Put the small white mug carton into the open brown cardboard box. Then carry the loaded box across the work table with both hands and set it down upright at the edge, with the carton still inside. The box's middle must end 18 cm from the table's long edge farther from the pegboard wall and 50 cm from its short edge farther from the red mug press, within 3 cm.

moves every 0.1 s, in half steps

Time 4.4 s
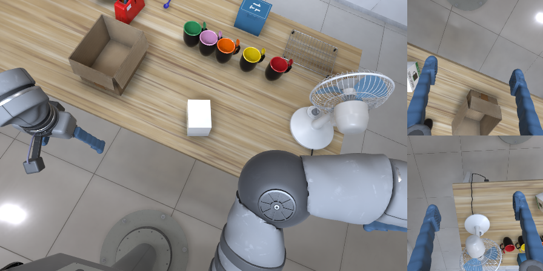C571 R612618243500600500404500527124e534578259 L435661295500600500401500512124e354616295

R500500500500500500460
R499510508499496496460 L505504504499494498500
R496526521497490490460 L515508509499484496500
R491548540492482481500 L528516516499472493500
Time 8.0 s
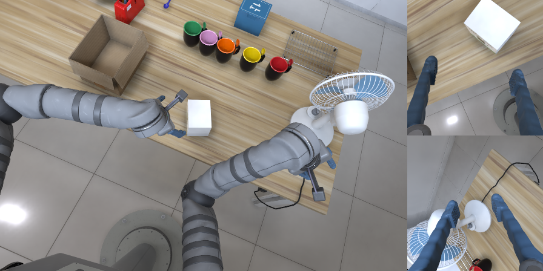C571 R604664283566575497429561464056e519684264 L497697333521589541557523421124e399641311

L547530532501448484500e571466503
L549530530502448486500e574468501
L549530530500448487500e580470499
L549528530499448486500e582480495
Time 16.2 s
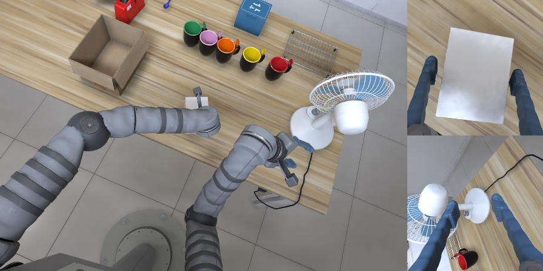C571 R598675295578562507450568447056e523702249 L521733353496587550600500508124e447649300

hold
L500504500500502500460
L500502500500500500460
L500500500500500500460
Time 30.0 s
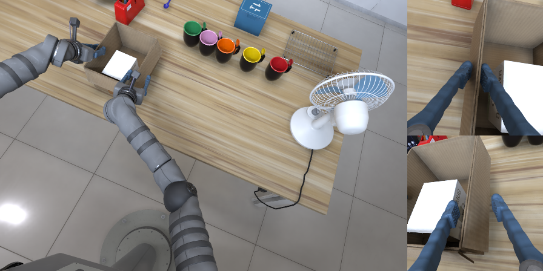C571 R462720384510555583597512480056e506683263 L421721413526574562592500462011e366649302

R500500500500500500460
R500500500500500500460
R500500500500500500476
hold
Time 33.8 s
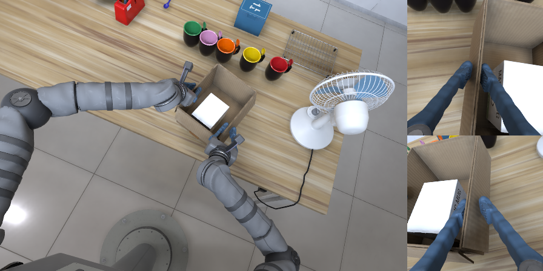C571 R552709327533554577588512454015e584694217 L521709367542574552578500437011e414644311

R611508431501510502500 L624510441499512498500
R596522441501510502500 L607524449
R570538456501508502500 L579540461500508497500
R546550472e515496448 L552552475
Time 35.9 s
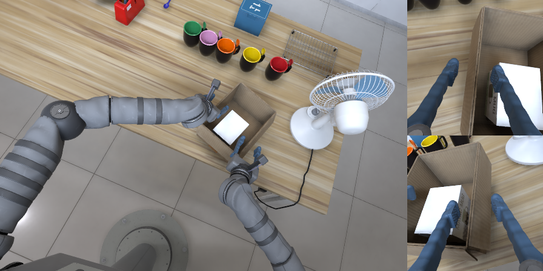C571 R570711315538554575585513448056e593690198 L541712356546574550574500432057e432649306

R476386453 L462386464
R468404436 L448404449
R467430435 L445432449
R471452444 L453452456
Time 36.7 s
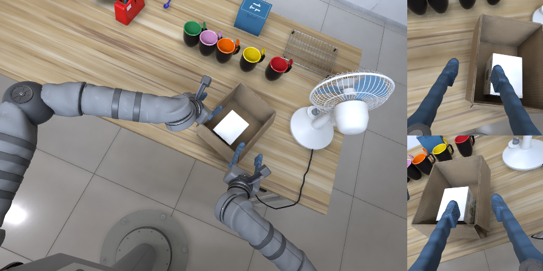C571 R563694303538554575585512448056e599681200 L531695347546574550574500432057e418636311

hold
hold
hold
hold
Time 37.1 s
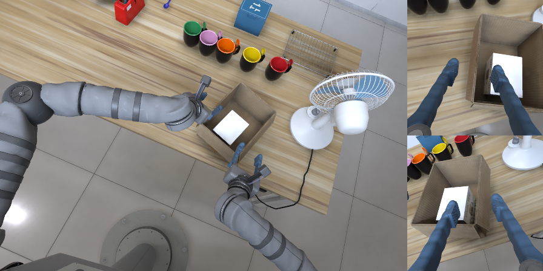C571 R563694303538555575585512448056e599681200 L531695347546574549574500432057e418636311

hold
hold
hold
hold
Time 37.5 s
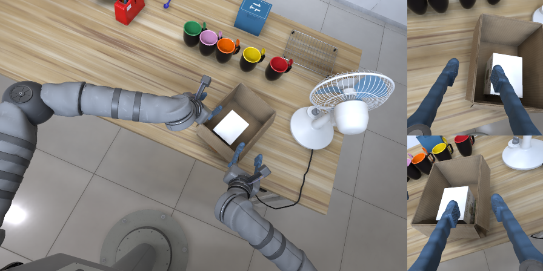C571 R563694303538555575585512448056e599681200 L531695347546574549574500432057e418636311

done
